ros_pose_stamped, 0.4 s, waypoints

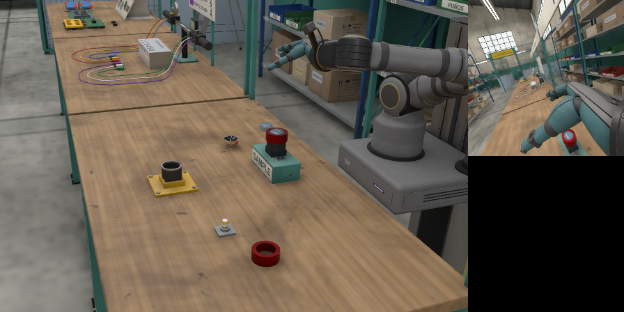R 422 13 351, 69 -59 -42, -59 -80 14, 81, tips 13 -10 103, 18 89 104, 3 90 105. Base. Camera 887 1089 653, -29 -86 -42, -95 32 2
pose: {position: {x: 0.4216, y: 0.0125, z: 0.3507}, orientation: {x: 0.812, y: -0.229, z: 0.489, w: 0.223}}
gripper: {position: 0.0806}
thumb: {thumb_x: 0.0126, thumb_y: -0.0103, thumb_z: 0.1033}
index: {index_x: 0.0178, index_y: 0.0890, index_z: 0.1043}
middle: {middle_x: 0.0034, middle_y: 0.0896, middle_z: 0.1053}
base: {forward: 0.0000, left: 0.0000, turn_left: 0.000}

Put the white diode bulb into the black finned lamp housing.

pose: {position: {x: 0.4571, y: 0.0563, z: 0.3340}, orientation: {x: 0.904, y: -0.078, z: 0.408, w: 0.104}}
base: {forward: 0.0001, left: -0.0001, turn_left: 0.000}
